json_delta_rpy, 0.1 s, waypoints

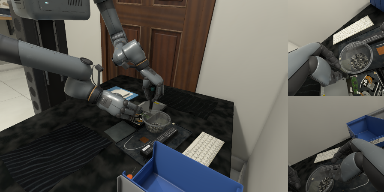R 545 -19 635, 30 81 -50, 94 -35 1, 8, tips 17 29 123, 25 64 125, 6 44 75, -13 40 67. L 524 124 617, -2 3 -100, -96 -27 1, 8, tips 16 -34 123, 25 -58 124, 6 -58 124, -14 -43 56. Base. Camera 883 -468 960, -50 74 -44, 81 59 7

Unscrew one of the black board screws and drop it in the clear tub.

{"right": {"position": {"x": 0.2, "y": -0.4, "z": -0.3}, "rotation": {"roll": 0.4, "pitch": -0.1, "yaw": 0.5}, "thumb": {"thumb_x": 0.7, "thumb_y": 0.1, "thumb_z": 0.0}, "index": {"index_x": 0.1, "index_y": 0.4, "index_z": -0.1}, "middle": {"middle_x": 0.0, "middle_y": 0.0, "middle_z": -0.8}, "ring": {"ring_x": 0.0, "ring_y": 0.0, "ring_z": -0.3}}, "left": {"position": {"x": -0.4, "y": 0.6, "z": -1.1}, "rotation": {"roll": 0.9, "pitch": -0.4, "yaw": 27.5}, "grip": 0.00, "thumb": {"thumb_x": 5.5, "thumb_y": -36.9, "thumb_z": -18.0}, "index": {"index_x": -2.0, "index_y": 20.2, "index_z": -10.0}, "middle": {"middle_x": 0.0, "middle_y": 18.9, "middle_z": -10.8}, "ring": {"ring_x": 0.1, "ring_y": 0.1, "ring_z": 0.2}}, "base": {"forward": 0.0, "left": 0.1, "turn_left": 0.0}}
